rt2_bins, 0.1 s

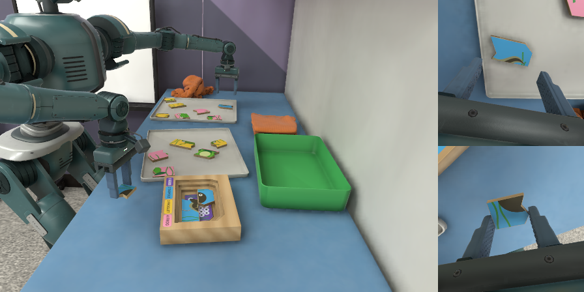R 320 -199 68, 0 0 -100, 0 -100 0, 48. L 355 712 85, 0 0 -100, -100 -2 0, 77. Base. Camera 728 -794 498, -23 88 -42, 96 27 3

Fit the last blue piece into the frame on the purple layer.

0 132 130 132 128 128 132 163 128 128 128 128 128 128 76 128 128 128
